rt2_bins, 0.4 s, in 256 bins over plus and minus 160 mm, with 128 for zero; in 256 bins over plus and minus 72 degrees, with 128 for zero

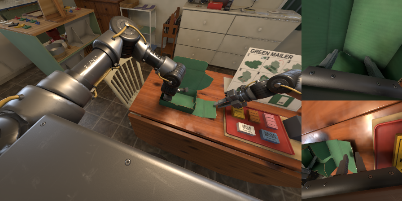R 582 -253 792, -1 48 -88, 0 -88 -48, 21. L 570 57 786, 52 2 -85, -85 -4 -52, 78. Base. Head 20 55. Camera 115 25 1318, 55 20 -81, 34 -94 0

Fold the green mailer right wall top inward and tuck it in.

0 128 134 116 138 128 128 204 128 128 128 128 128 128 67 128 128 128 128 128
